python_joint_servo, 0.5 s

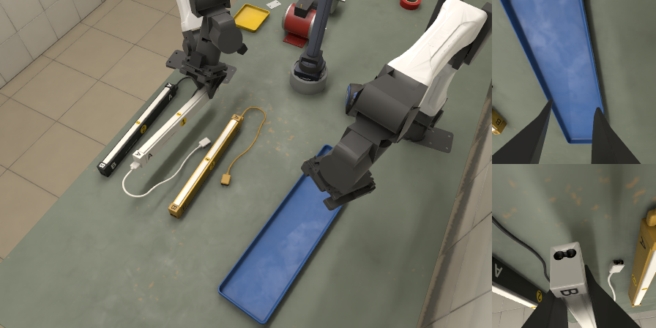R joints 49 -39 145 56 116 54, 193 -209 60, 50 -8 -86, 16 99 1, 22. L joints 19 17 78 74 80 -18, 389 173 150, 13 -23 -97, 62 78 -10, 42. Camera 811 156 826, -50 -21 -84, -39 92 0
right.servo_j([0.858, -0.676, 2.534, 0.978, 2.016, 0.949])
right.gripper.move(0.022)
left.servo_j([0.324, 0.289, 1.366, 1.284, 1.399, -0.317])
left.gripper.move(0.042)

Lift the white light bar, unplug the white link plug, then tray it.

right.servo_j([0.912, -0.695, 2.403, 1.118, 2.074, 0.991])
right.gripper.move(0.012)
